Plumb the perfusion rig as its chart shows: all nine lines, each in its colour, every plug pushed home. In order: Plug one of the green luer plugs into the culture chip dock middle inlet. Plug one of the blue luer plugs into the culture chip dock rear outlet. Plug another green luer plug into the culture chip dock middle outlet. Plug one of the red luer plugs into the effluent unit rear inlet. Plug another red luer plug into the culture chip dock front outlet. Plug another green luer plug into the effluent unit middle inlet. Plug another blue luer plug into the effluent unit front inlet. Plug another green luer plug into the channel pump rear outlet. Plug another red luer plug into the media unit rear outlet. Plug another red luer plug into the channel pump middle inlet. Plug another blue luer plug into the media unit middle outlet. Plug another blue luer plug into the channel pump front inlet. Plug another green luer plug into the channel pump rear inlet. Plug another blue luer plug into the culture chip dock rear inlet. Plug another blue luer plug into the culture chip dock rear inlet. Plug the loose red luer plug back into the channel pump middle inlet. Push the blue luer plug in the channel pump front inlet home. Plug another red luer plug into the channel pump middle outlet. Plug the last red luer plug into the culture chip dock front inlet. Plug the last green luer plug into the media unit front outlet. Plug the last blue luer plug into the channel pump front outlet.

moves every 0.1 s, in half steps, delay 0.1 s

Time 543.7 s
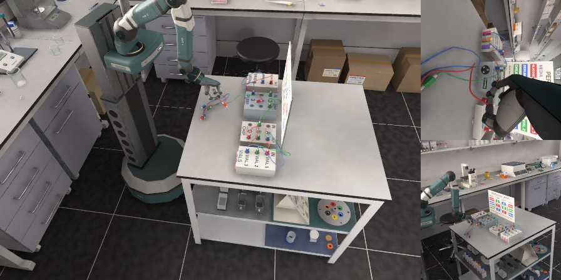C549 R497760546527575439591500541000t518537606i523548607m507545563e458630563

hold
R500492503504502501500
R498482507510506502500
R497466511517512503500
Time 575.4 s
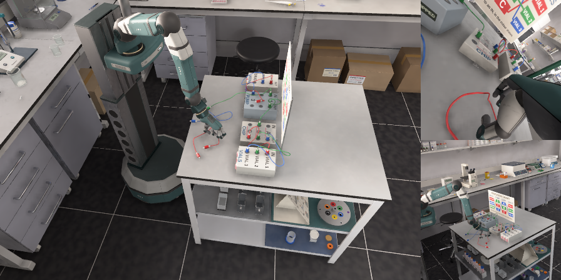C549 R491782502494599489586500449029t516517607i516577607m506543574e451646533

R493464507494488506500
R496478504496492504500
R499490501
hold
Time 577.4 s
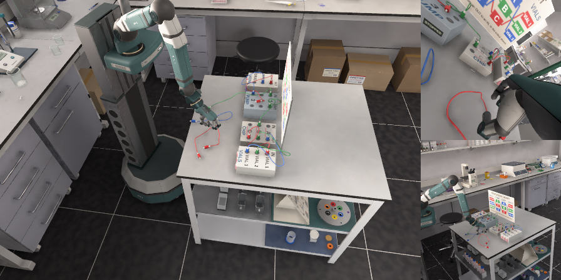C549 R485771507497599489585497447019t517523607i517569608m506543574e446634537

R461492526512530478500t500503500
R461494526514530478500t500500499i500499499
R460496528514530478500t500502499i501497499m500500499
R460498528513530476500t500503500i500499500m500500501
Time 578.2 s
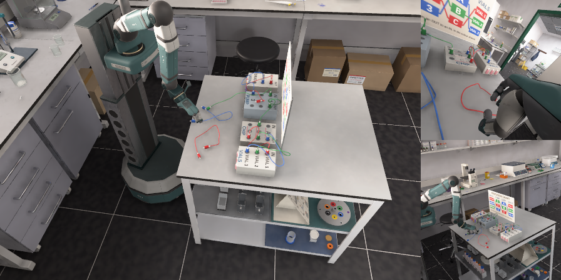C549 R470769520531595503549487414013t517527606i517566608m506543575e445637533

R461512532514528475500
R461514532514526475500
R464518532514526472500
R467520532514526472500
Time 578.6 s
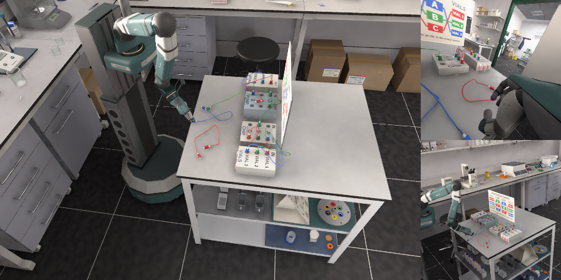C549 R462772526549587505529489405013t517527606i517567608m506543575e448648529

R470528532514524472500
R474534531514522472500
R484540527516518473500
R493542521514514478500
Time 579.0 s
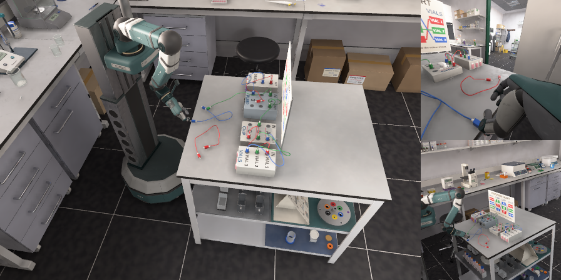C549 R458777532564576505513495401013t517527606i517567608m506543575e451662526

R500534514510508485500
R503524509504504490500
hold
R500504500500500500500
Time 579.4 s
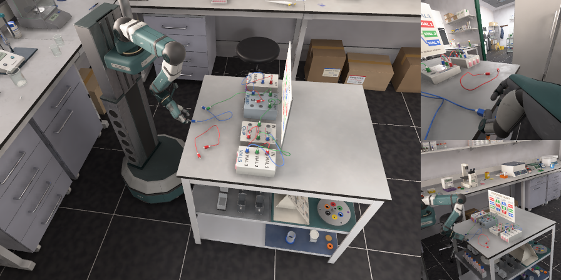C549 R458783535572569505507500400013t517527606i517567608m506543575e453675527

hold
hold
R508506500500498500500i500499500
R518512502500496500500t501501500
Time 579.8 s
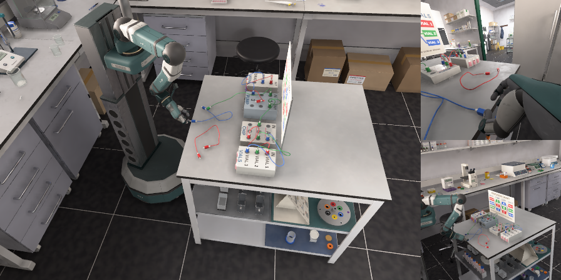C549 R459783535572569506508500400013t517527606i517567608m506543575e453676527

R527518502500494500500
R531522503501492501500
R527524502
R517522500500496500500
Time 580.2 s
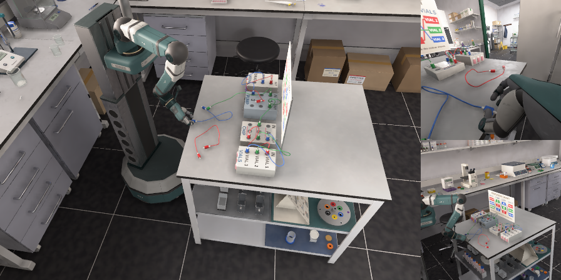C549 R464787535571569509512500401012t518527606i518566608m506543575e455677530

R508518500
R506512500500498500500
R501508501
hold
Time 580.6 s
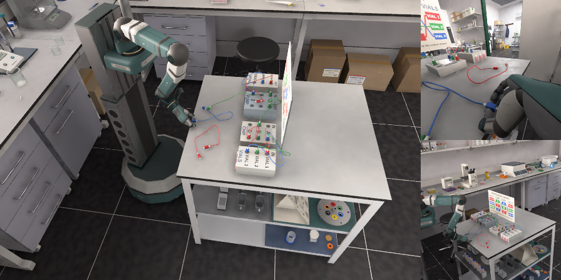C549 R466790535571569510513500401012t518527606i518566608m506543575e456679531

R500500500
Rt500504500i500495500
hold
Rt500504500i501495500
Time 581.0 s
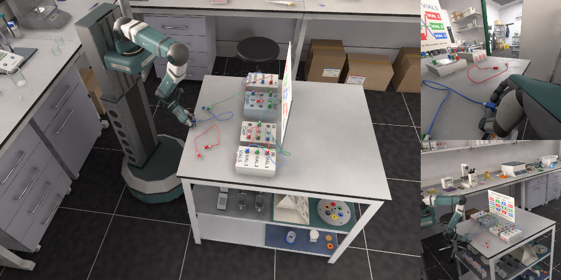C549 R466791535571569510514500401009t518529606i518564608m506543575e457679531

Ri501495500
Rt500499500i501495500
Rt499497500i500495500
Ri500495500
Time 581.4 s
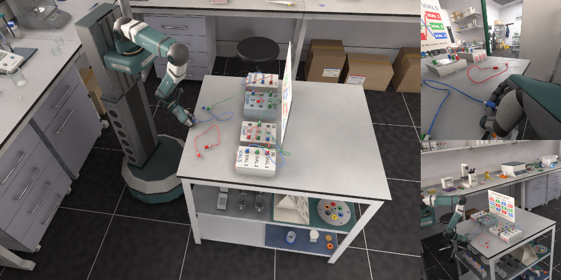C549 R466791535571569510514500401005t518531607i519558608m506543575e457679531

Rt500498500i501495500
Ri501495500
Rt500502500i500499499m500500499
Rt500503499m500500497
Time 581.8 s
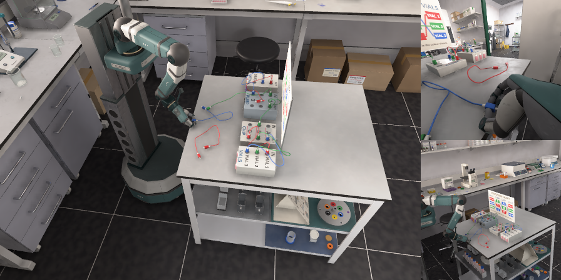C549 R466791535571569510514500401005t518528607i519553609m506543575e457679531

Rt500504499i500500499
Rm500500497
Ri500498499
Rt500501499
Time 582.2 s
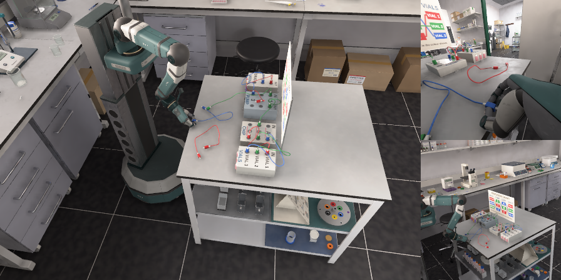C549 R466791535571569510514500401003t518531607i519555608m506544571e457679531

hold
R500500500499498501500
R500500500498496507500
R500500500497492514500
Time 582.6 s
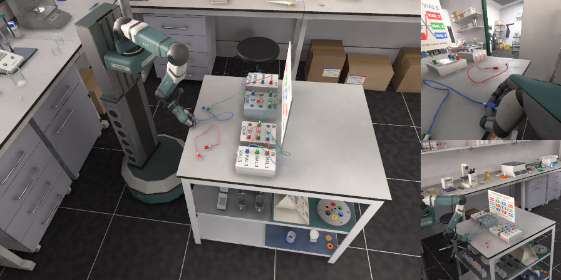C549 R466791535571570510514500401003t518531606i519555608m506544571e457679531

R500500500497488523500
R501500499494482528500
R501500499493478532500
R501500499491476531500
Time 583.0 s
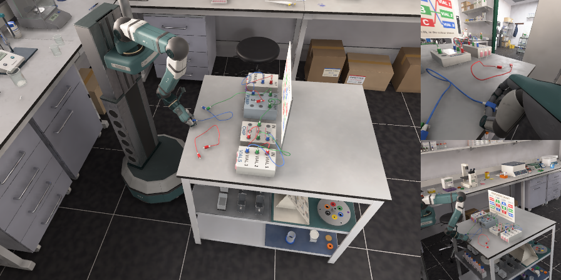C549 R466791535557581514524499403003t518531606i519555608m506543571e457672531

R503500500491476528500
R503500500490474527500
R503500500490472527500
R503502500488472525500
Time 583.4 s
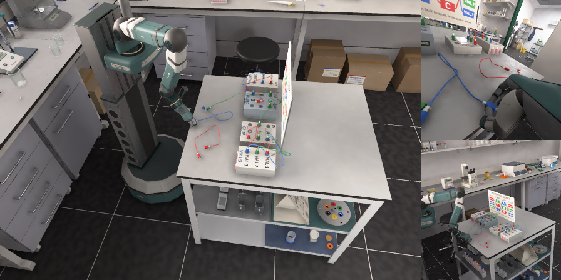C549 R465791535536592516542499409003t518531606i519555608m506543571e456663532

R503502500488472522500
R503500500487470521500
R503500500486470520500
R503500500486470517500
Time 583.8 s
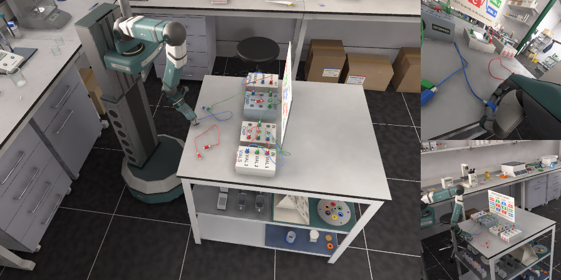C549 R465791535517598513560500420003t518531606i519555608m506543571e456657534

R503500500486468517500
R501500501484468515500
R501500501483468514500
R501500501483468514500
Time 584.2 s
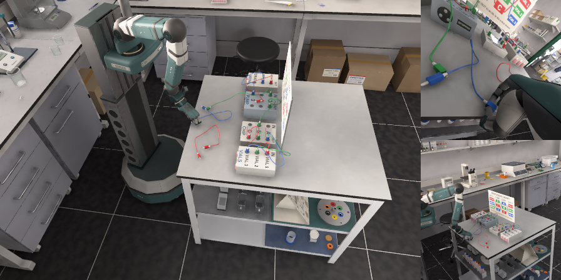C549 R464791535504600504576499435003t518531606i519555608m506543571e456654535

R503502500483468514500
R501502501481468513500
R503502503481468510500
R503502503480468508500
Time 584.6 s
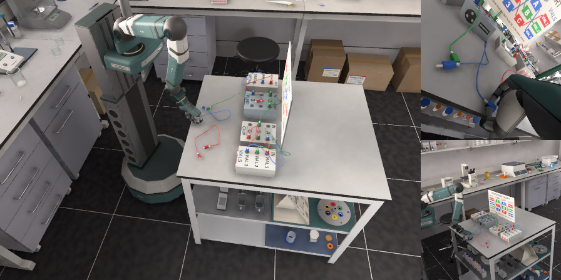C549 R464791534495599490589500455003t518531606i519555608m506543571e457653537

R500502503480470508500
R499502501477470508500
R499502501476470507500
R500502503477470505500
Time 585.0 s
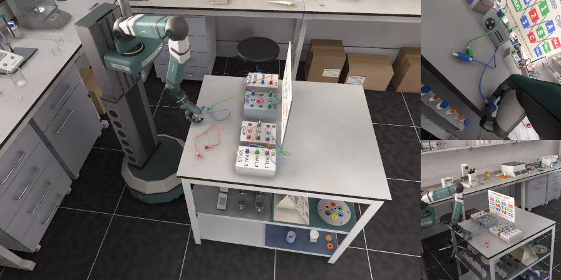C549 R465791534494596473597500476003t518531606i519555608m506543571e458654538

R500502503476470504500
R500504503475472503500
R499504501473472501500
R499504501472474500500
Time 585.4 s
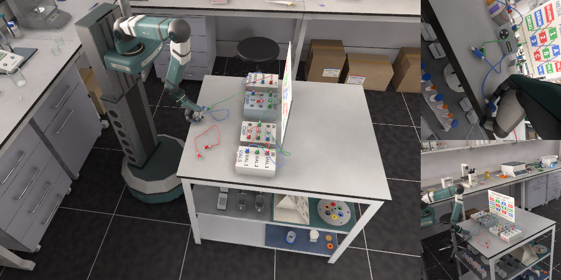C549 R465790534500589454600500499003t518531606i519555607m506543571e460658540

R499504501470474498500
R499504501469476497500
R499504501468478495500
R499504501469480494500
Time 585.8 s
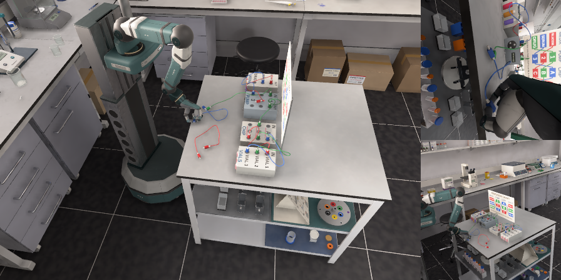C549 R465790534510578438599500515003t518531606i519555607m506543571e462664541

R499504501473484495500
R499504499480488497500
R499504499
R500504500496498499500
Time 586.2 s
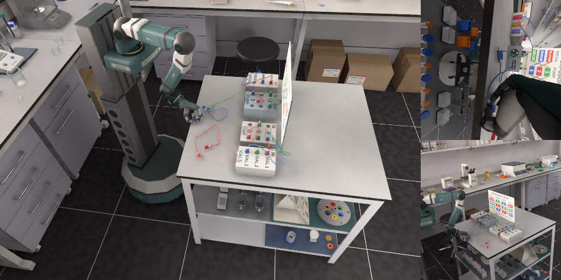C549 R466790533519566427597500525003t518531606i519555608m506543571e463672541

hold
hold
R500500500
hold
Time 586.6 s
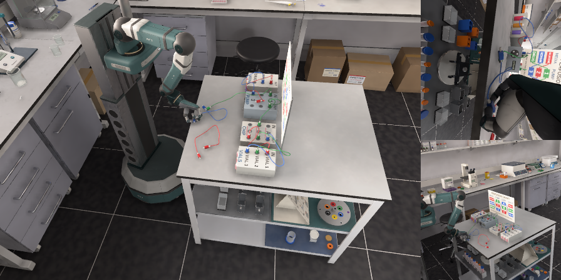C549 R466790534519566427597500526003t518531606i519555608m506543571e464673541

hold
hold
Rt499501500
Ri500499500
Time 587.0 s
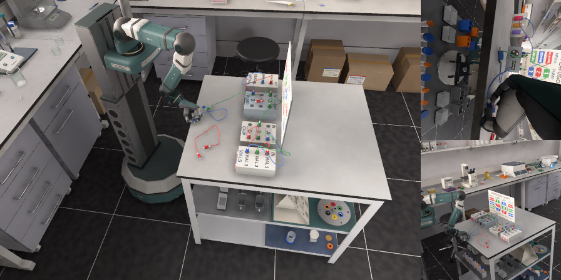C549 R466789534519566427597500526003t518531606i519555608m506543571e464673541

R500502500t500499500i500501500
Rt500497500i500503500
Rt500496501
Rt500497500
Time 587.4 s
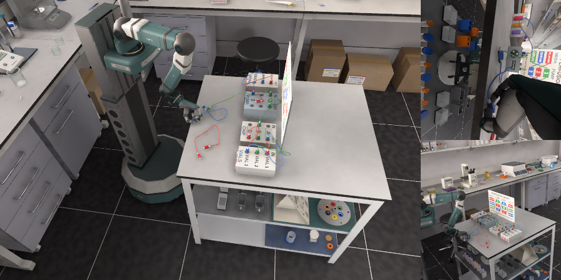C549 R466790534519566427597500526005t518529606i519556608m506543571e464673541

hold
Ri499502500
R500502500
R500498500i499502501
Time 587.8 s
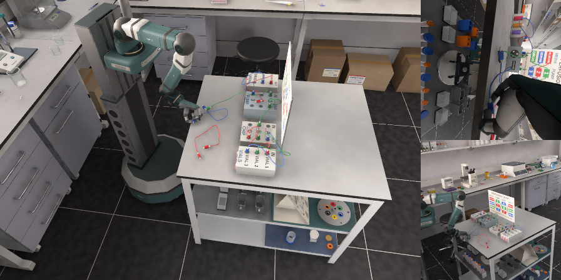C549 R466790534519566427597500526008t517527606i518558607m506543571e464673541

R500494500
R500494500t500501500i499504500m500500501
hold
Ri500502500
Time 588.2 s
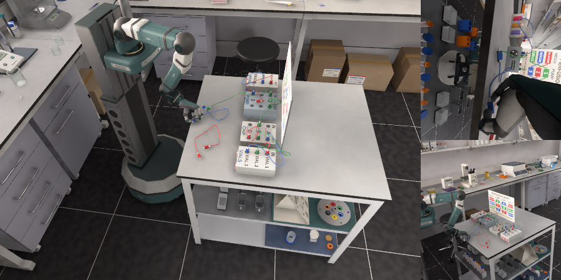C549 R465789534519566427597500526009t517528606i518561608m506543571e464672541

Rt500505500i500495500m500500503
hold
Rt500505500i501495500
Rt500500499i500499499
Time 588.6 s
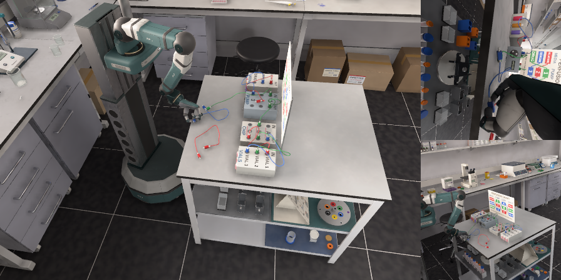C549 R465789534519566427597500526005t517531607i518558608m506543574e464672541

R500502500t500500499m500500498
R500508500t500502499i500498499m500500497
R500510500m500500497
R500508500m500500497
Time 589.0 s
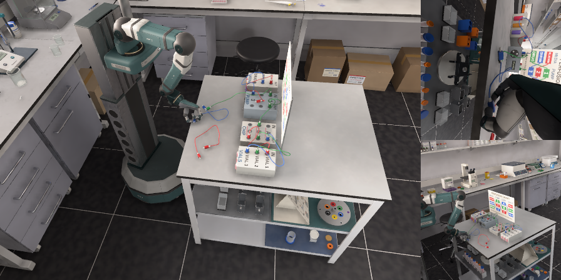C549 R466790534520566427597500526003t517532606i518558607m506543572e464673541

hold
Rt501501499m500500498
hold
hold
Rt501503499i500496499
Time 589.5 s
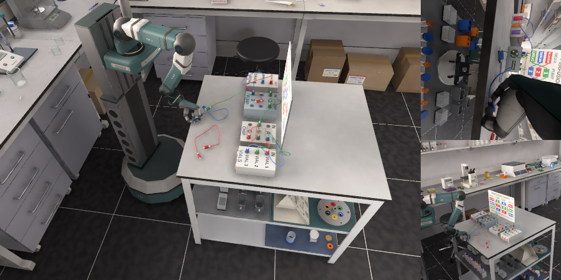C549 R466790534520566427597500526003t517533606i518557607m506543569e464673541

Rt502508496i502492496
Rt503514493i503487493m500501498
Rt503515491i503485491m500500497
Rt503515492i503485492m500500497
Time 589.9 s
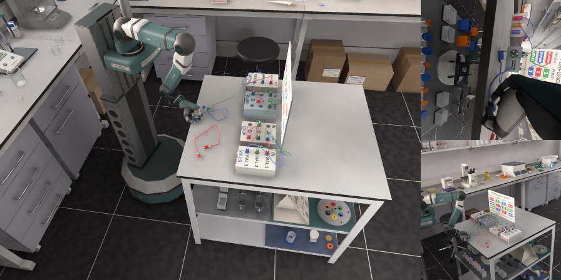C549 R466790534520566427597500526001t517534605i519556606m506544568e464673541

Rm500500497
R499502501m500501498
R500494500503500500500m500501498
R503482500504502499500
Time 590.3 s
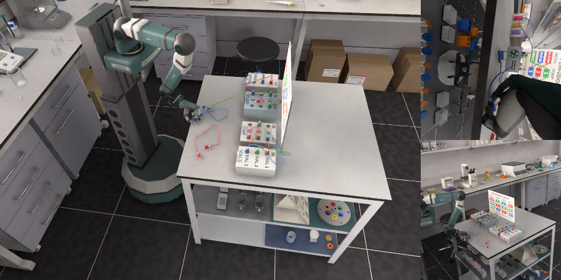C549 R466790534520566427597500526000t518535605i519556607m506544564e464673541

R510460496510508493500
R520444495514512489500
R531438492521516485500
R543442489526518483500
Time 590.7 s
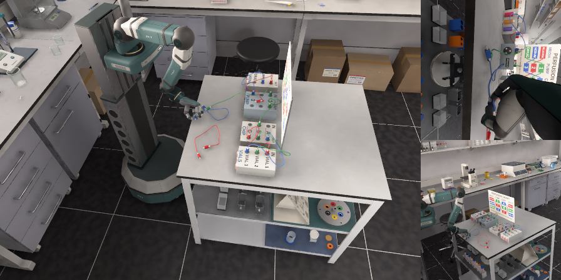C549 R468783533519570431598494521000t518535605i519556607m506545563e463664542

R551448486529520481500
R557454487529518481500
R560460487530518482500
R564464485530518482500
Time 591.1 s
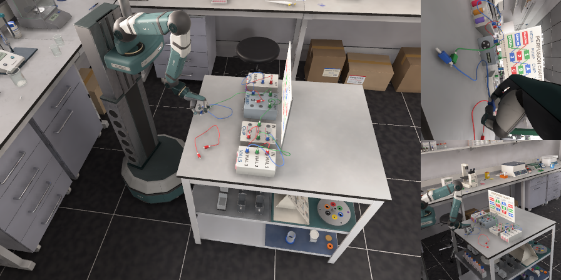C549 R478772531520580443598479505000t518535605i519556607m506545563e460649544

R568468484529518481500
R568472484530518482500
R568476484530518482500
R568480484530518482500
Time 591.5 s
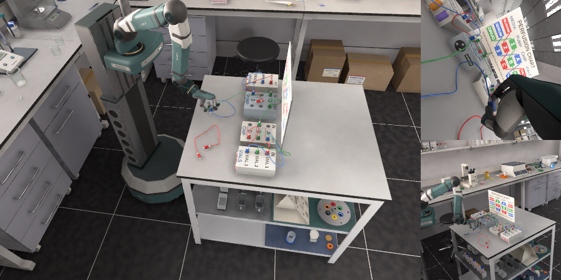C549 R492766529525588459594467486000t518535605i519556607m506545563e457639547

R569484485529518481500
R569486485530518482500
R569490485530518482500
R571490484530518482500
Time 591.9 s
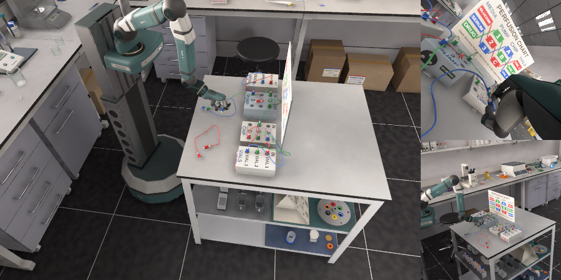C549 R506762526532591475586461467000t518535605i519556607m506545563e457637549

R571494484530518482500
R571496484530518482500
R568498484530516482500
R568500484530516482500
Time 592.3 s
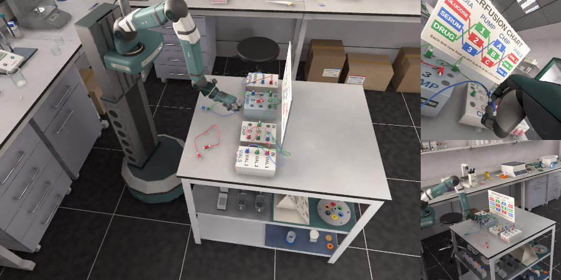C549 R522761523541591490575460447000t518535605i519556607m506545563e458639549

R568504484530516482500
R570506482530516482500
R568508484530516482500
R568510484530516482500
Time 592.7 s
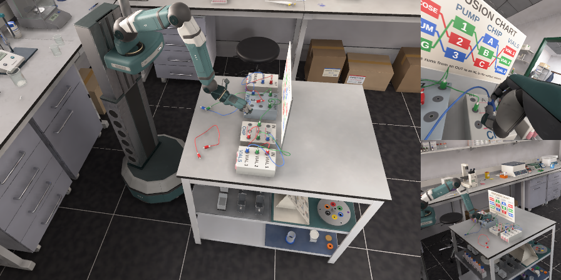C549 R537761520552585504563465431000t518535605i519556607m506545563e461645549

R567514482533516482500
R565520484533518482500
R562526484530516482500
R560532484528516483500
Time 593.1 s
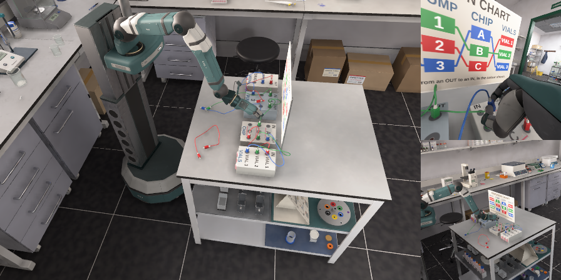C549 R552764518563576516550476417000t518535605i519556607m506545563e465655549

R551538486527514485500
R540542489524512488500
R523534492514508492500t502516491i503484490
R509524494507504496500
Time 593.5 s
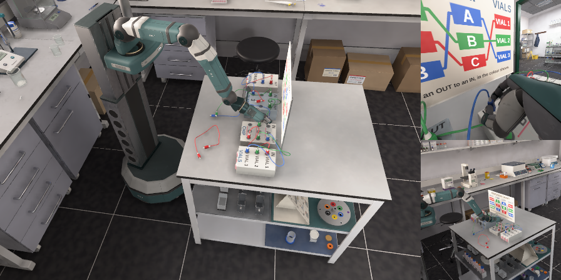C549 R563771516572565523539489409000t518535605i519556607m506545563e467670549

R501512496
hold
hold
hold
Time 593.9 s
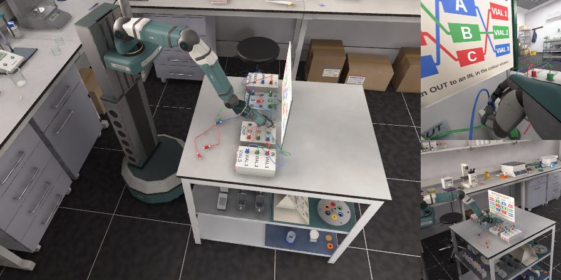C549 R565774515574563524537491408000t518535606i519556607m506545563e468674549

hold
hold
hold
hold
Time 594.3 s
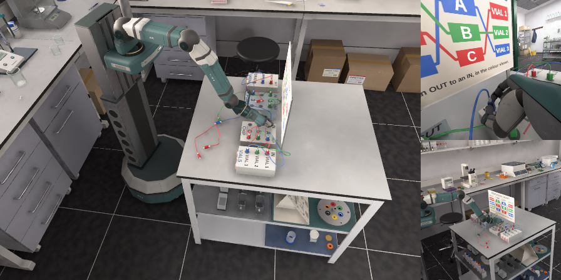C549 R565774515574563524537491408000t518535606i519556607m506545563e467674549

hold
hold
hold
hold
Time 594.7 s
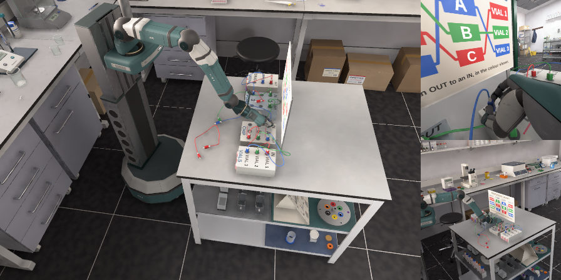C549 R565774515574563524537491408000t518535606i519556607m506545563e467674549

hold
hold
hold
hold
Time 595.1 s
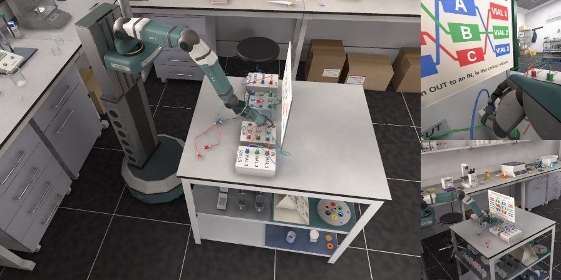C549 R565774515574563524537491408000t518535606i519556607m506545563e467674549

hold
hold
hold
hold
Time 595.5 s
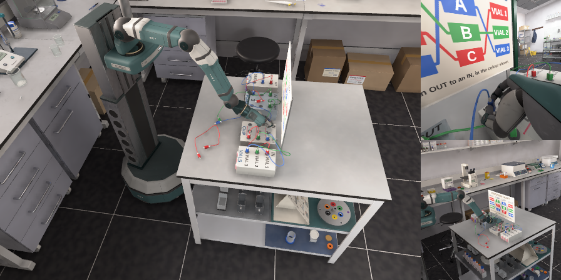C549 R565774515574563524537491408000t518535606i519556607m506545563e467674549

R503510497499500499500
R504518496
R501520496499500499500
R501512496
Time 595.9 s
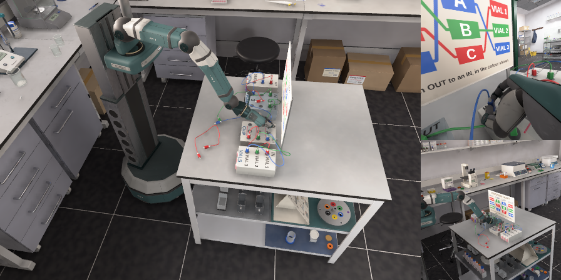C549 R565776515574563523537491408000t518535606i519556607m506545563e468677549

R500508497
R500506500
R501504504
R501504507
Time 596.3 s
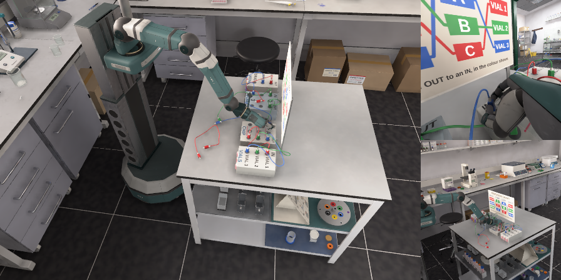C549 R565778514575562523537490408000t518535605i519556607m506545563e467679549

R497504506
R493504501
R493504496
R497506491
